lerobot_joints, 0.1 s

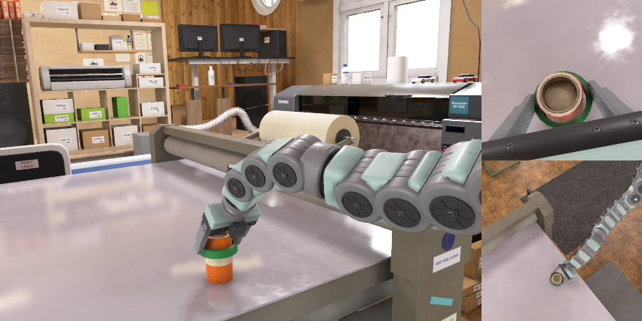R joints -40 14 18 14 9 -21 -154, 855 142 90, 66 -4 -75, -6 -100 0, 87. Torso joints 468. Base. Camera 53 551 458, 84 -50 -19, -52 -85 -3
{"j1.pos": -40.2, "j2.pos": 13.7, "j3.pos": 17.7, "j4.pos": 13.5, "j5.pos": 8.9, "j6.pos": -20.8, "j7.pos": -154.0, "grip.pos": 79, "t1.pos": 467.8, "forward.pos": 0.0, "left.pos": 0.0, "turn_left.pos": 0.0}

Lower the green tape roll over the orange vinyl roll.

{"j1.pos": -40.8, "j2.pos": 13.9, "j3.pos": 17.0, "j4.pos": 11.8, "j5.pos": 7.4, "j6.pos": -18.7, "j7.pos": -153.6, "grip.pos": 70, "t1.pos": 467.8, "forward.pos": 0.0, "left.pos": 0.0, "turn_left.pos": 0.0}
